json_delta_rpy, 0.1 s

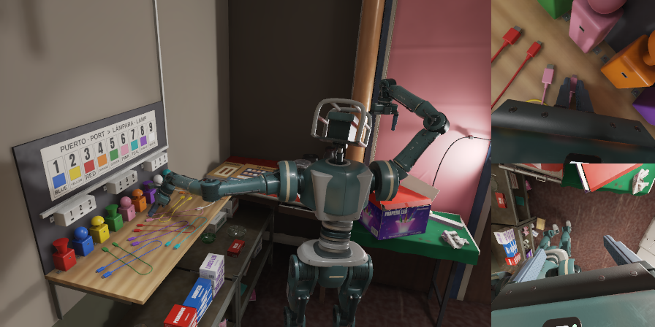R 303 -286 415, 0 0 -100, 0 -100 0, 110. L 183 855 16, -18 56 -81, 95 30 0, 12. Base. Camera -1283 421 827, 94 -2 -35, -2 -100 0

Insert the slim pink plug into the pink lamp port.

{"left": {"position": {"x": -0.1, "y": -0.3, "z": 6.8}, "grip": 0.00}}
